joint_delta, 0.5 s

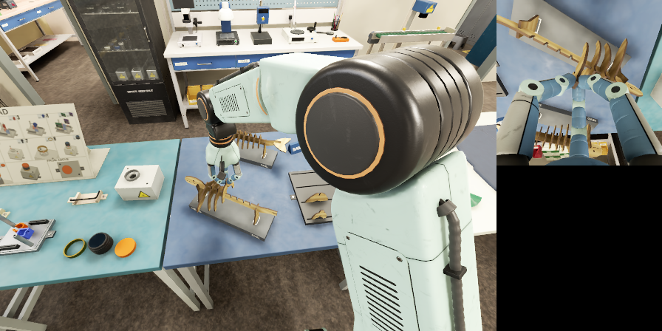R joints -24 23 91 -2 59 -31, 469 211 168, -1 2 -100, 57 82 1, 1, tips 0 -13 146, 6 2 146, -5 2 147. Torso joints 276. Base. Camera 52 199 662, 68 -10 -73, -14 -99 0

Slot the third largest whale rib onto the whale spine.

R492526501503471501499t500508496i487494492m512494492 B500500500
